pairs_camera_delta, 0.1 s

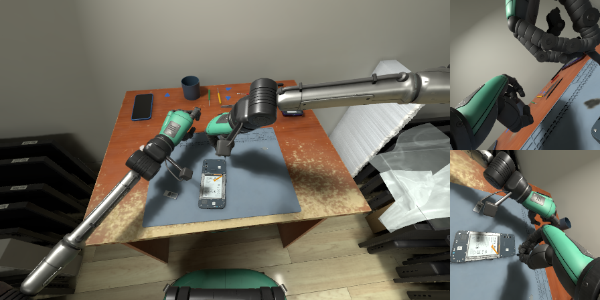R -3 1 519, 13 58 80, -82 -39 42, 0, tips 12 38 124, 21 48 122, 4 55 123, -9 33 67, -19 34 62. L -94 -86 608, 26 -20 94, -38 88 29, 10, tips 17 -29 107, 18 -65 108, 6 -43 74, -10 -40 66, -21 -40 60. Base. Head 0 44. Camera 1258, 0 -60 -80

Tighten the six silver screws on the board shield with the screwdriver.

R: position x=+2 y=+0 z=-1 rotation rx=+0.5 ry=-12.2 rz=-15.3 grip=+1 thumb thumb_x=-1 thumb_y=+8 thumb_z=-3 index index_x=+0 index_y=-1 index_z=+0 middle middle_x=+1 middle_y=-6 middle_z=-3 ring ring_x=+0 ring_y=+0 ring_z=+0 little little_x=+1 little_y=+0 little_z=+0 | L: position x=+0 y=+0 z=+0 grip=-1 thumb thumb_x=+0 thumb_y=+0 thumb_z=+0 index index_x=+0 index_y=+1 index_z=+0 middle middle_x=+0 middle_y=+0 middle_z=+0 ring ring_x=+0 ring_y=+0 ring_z=-1 little little_x=+0 little_y=+0 little_z=+0 | base forward=+0 left=+0 turn_left=+0.0 | head pan=+0.1 tilt=+0.0
